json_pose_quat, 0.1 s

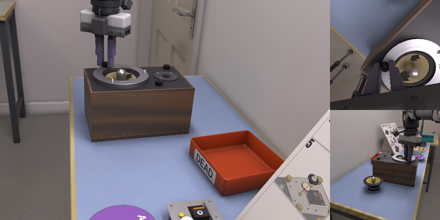R 633 -104 153, 1 0 -100, 70 -71 0, 16. Base. Camera 323 -872 433, 49 75 -44, 86 -51 8
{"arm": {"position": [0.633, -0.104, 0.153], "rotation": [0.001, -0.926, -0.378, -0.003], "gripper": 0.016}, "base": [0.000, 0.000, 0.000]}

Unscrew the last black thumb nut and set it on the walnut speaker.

{"arm": {"position": [0.633, -0.104, 0.154], "rotation": [-0.005, -0.800, -0.599, -0.002], "gripper": 0.000}}
